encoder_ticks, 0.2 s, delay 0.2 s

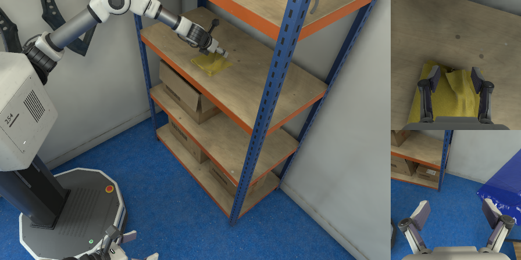R joints 138 43 112 86 -26 -1, 597 -321 935, 64 57 -52, 76 -57 30, 96. L joints 127 22 70 108 31 91, 745 552 991, 47 51 -71, 80 -58 11, 61. Torso joints 602. Camera 761 -546 1763, -7 63 -78, 99 12 1
3624,2542,3325,3029,1753,2033,96,3491,2297,2840,3273,2404,3086,61,602

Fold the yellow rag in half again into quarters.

3624,2542,3326,3029,1753,2032,96,3480,2259,2800,3345,2459,2970,66,602
